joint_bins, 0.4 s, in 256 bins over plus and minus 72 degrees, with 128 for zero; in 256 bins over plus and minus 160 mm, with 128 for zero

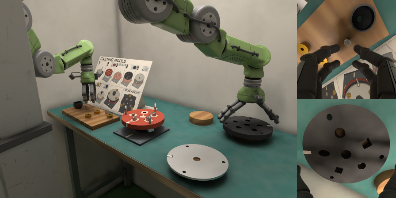R joints 28 30 29 16 153 90 8, 552 -453 57, 0 0 -100, -46 89 0, 126, tips 19 -101 127, 18 102 129, -18 102 129, -18 -101 130. L joints 14 -9 25 85 46 -127 -111, 431 282 75, -1 -1 -100, 79 61 -1, 26, tips 18 21 147, 18 -21 146, -18 -21 147, -18 21 146. Torso joints 814. Base. Camera -304 -528 406, 81 50 -30, 52 -85 -2

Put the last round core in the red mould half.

128 128 128 128 128 128 128 255 128 128 128 128 128 128 128 128 128 128 128 128 129 129 126 127 126 132 123 53 128 128 128 128 128 128 128 128 128 128 128 128 128 128 128 128
